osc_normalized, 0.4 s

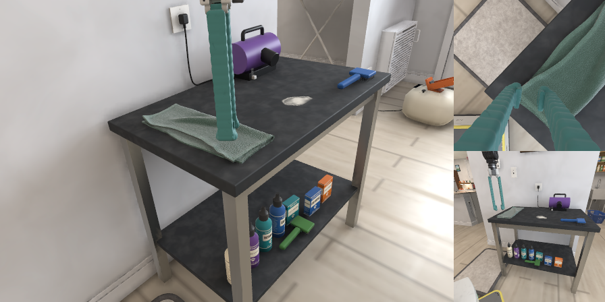R 489 584 868, 1 0 -100, 99 -13 1, 34. Camera -186 582 1202, 86 1 -51, -3 -100 -7

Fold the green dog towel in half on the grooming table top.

[-0.140, -0.035, -0.237, 0.001, 0.001, 0.188, 0.65]
